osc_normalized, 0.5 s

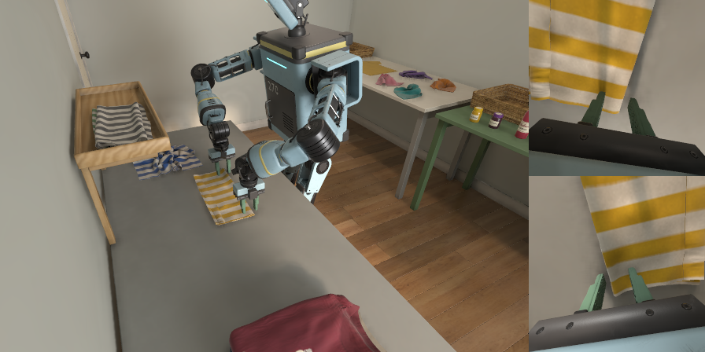R 351 -32 817, -1 1 -100, 100 2 -1, 40. L 350 266 819, 0 0 -100, -100 0 0, 40. Base. Camera 715 1145 1611, -36 -75 -56, -90 44 0

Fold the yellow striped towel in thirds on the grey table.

[0.000, -0.003, -0.030, 0.007, -0.001, -0.001, 0.38, -0.005, -0.001, -0.028, -0.004, 0.006, 0.000, 0.38, 0.000, 0.000, 0.000]
